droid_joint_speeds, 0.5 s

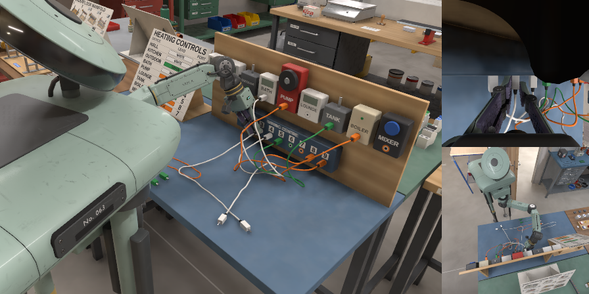R joints -43 95 74 80 -111 -81 -25, 834 -94 933, 14 -50 -85, -29 -84 45, 14. Torso joints 572. Base. Camera -258 -466 1558, 78 35 -52, 44 -90 5

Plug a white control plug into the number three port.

[0.00, 0.00, 0.00, -0.01, 0.00, -0.01, 0.02, 0.76, 0.000, 0.000, 0.000, -0.001]
